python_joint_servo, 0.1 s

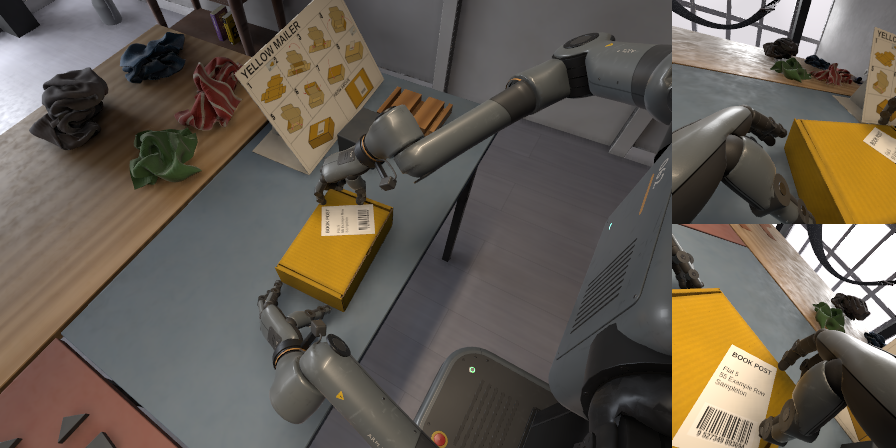R joints 37 53 -61 112 28 -53 49, 567 -95 99, 4 1 -100, 91 42 4, 42, tips 17 6 124, 27 86 125, 6 44 74, -13 40 66. L joints -11 14 -10 112 43 -46 28, 520 133 56, 12 -77 -63, -99 -15 0, 94, tips 17 9 123, 29 -102 125, 6 -103 124, -18 -102 121. Torso joints 731. Base. Camera 230 311 794, 37 -41 -83, -83 -55 -10
right.servo_j([0.645, 0.927, -1.064, 1.958, 0.496, -0.932, 0.854])
right.gripper.move(0.042)
right.move_thumb(0.017, 0.006, 0.124)
right.move_index(0.027, 0.086, 0.125)
right.move_middle(0.006, 0.044, 0.074)
right.move_ring(-0.013, 0.040, 0.066)
left.servo_j([-0.186, 0.253, -0.182, 1.957, 0.757, -0.802, 0.490])
left.gripper.move(0.094)
left.move_thumb(0.017, 0.009, 0.123)
left.move_index(0.029, -0.102, 0.125)
left.move_middle(0.006, -0.103, 0.124)
left.move_ring(-0.018, -0.102, 0.121)
torso.move(0.731)
base.move(0.000, 0.000, 0.000)

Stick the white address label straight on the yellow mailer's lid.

right.servo_j([0.652, 0.936, -1.068, 1.937, 0.528, -0.897, 0.808])
right.move_ring(-0.013, 0.041, 0.066)
left.servo_j([-0.187, 0.232, -0.201, 1.947, 0.725, -0.789, 0.494])
left.gripper.move(0.095)
left.move_thumb(0.017, 0.009, 0.124)
left.move_middle(0.006, -0.102, 0.125)
left.move_ring(-0.018, -0.103, 0.121)
